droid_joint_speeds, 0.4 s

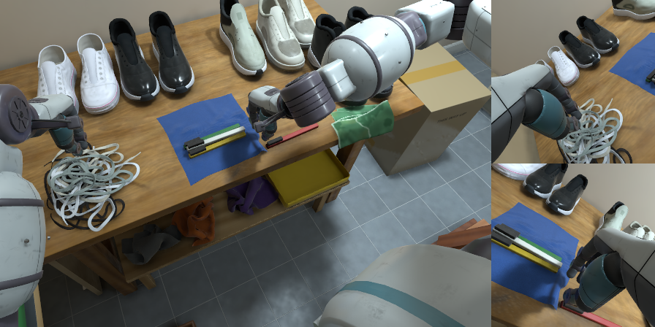R joints 108 40 -96 130 34 -96 104, 612 -58 827, 5 -1 -100, 97 -22 5, 21, tips 21 37 153, 30 78 155, 6 79 155. L joints 69 56 -24 109 65 -79 7, 734 344 936, -1 0 -100, -91 42 1, 0, tips 21 -51 153, 30 -66 155, 6 -66 154. Torso joints 380. Base. Camera 196 320 1495, 44 -35 -83, -60 -80 1

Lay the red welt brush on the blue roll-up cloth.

[-0.10, 0.14, -0.06, 0.07, -0.15, 0.07, 0.00, 0.82, 0.000, 0.000, 0.000, 0.000, 0.000, 0.000, 0.000, 0.000, 0.000, 0.00, 0.00, 0.00, -0.01, 0.00, 0.00, 0.00, 1.00, 0.000, 0.000, 0.000, 0.000, 0.000, 0.000, 0.000, 0.000, 0.000, 0.000, 0.000, 0.000, 0.000]
